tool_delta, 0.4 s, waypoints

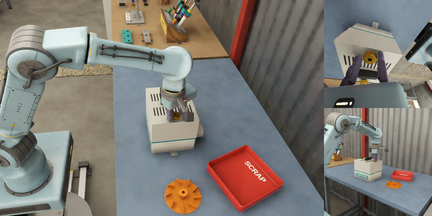R 45 549 555, -1 100 1, -80 0 -60, 39. Base. Camera 715, 2 68 73, 100 -3 0

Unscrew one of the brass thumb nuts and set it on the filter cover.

R487495501500501593500 B500500500
